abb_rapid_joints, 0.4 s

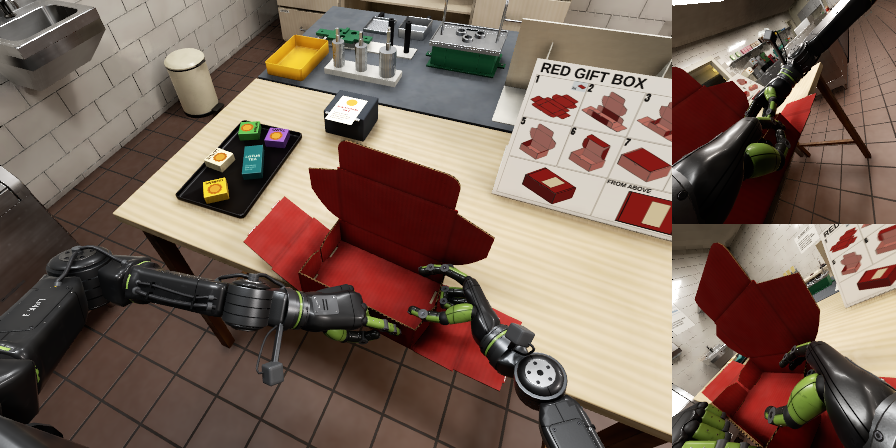R joints 34 52 -50 96 133 -22 0, 510 -118 928, -4 96 -28, 100 6 7, 65, tips 16 8 125, 24 85 126, 4 92 125, -10 40 66, -21 39 60. L joints 57 35 -79 121 31 -46 37, 408 -44 890, 20 -28 -94, -52 78 -35, 0, tips 32 -78 94, 29 -109 122, 6 -40 64, -10 -37 59, -22 -38 55. Torso joints 404. Base. Camera 143 -158 1549, 56 31 -77, 42 -91 -5
T_ROB_R: MoveAbsJ [33.8,52.5,-50.1,96.2,132.8,-21.8,-0.3], vmax, fine, tool0;
T_ROB_R: g_MoveTo 65.0;
T_ROB_R: Set_thumb [16.1,8.2,124.5];
T_ROB_R: Set_index [23.6,84.8,125.5];
T_ROB_R: Set_middle [3.7,91.8,125.1];
T_ROB_R: Set_ring [-9.7,40.2,66.0];
T_ROB_R: Set_little [-21.3,39.0,59.8];
T_ROB_L: MoveAbsJ [56.9,35.5,-79.4,121.0,31.1,-45.5,37.3], vmax, fine, tool0;
T_ROB_L: g_MoveTo 0.0;
T_ROB_L: Set_thumb [32.4,-78.2,94.2];
T_ROB_L: Set_index [28.7,-109.3,121.9];
T_ROB_L: Set_middle [5.7,-40.1,64.2];
T_ROB_L: Set_ring [-10.0,-37.4,58.8];
T_ROB_L: Set_little [-22.2,-37.7,54.9];
Set_torso [404.4];
Set_base [0.0,0.0,0.0];

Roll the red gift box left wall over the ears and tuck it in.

T_ROB_R: MoveAbsJ [28.8,49.9,-45.1,94.6,134.0,-23.4,-7.6], vmax, fine, tool0;
T_ROB_R: g_MoveTo 49.1;
T_ROB_R: Set_thumb [16.0,22.1,123.7];
T_ROB_R: Set_index [23.6,78.8,125.5];
T_ROB_R: Set_middle [5.4,84.5,125.2];
T_ROB_R: Set_ring [-9.7,40.2,63.0];
T_ROB_R: Set_little [-20.3,39.0,56.8];
T_ROB_L: MoveAbsJ [56.8,35.2,-79.3,120.8,30.9,-45.9,37.7], vmax, fine, tool0;
T_ROB_L: Set_thumb [32.5,-78.1,94.1];
T_ROB_L: Set_index [25.6,-113.6,119.8];
T_ROB_L: Set_middle [5.6,-40.9,64.6];
T_ROB_L: Set_ring [-10.1,-37.5,58.8];
T_ROB_L: Set_little [-22.1,-37.7,54.8];
Set_base [0.0,-0.1,0.0];
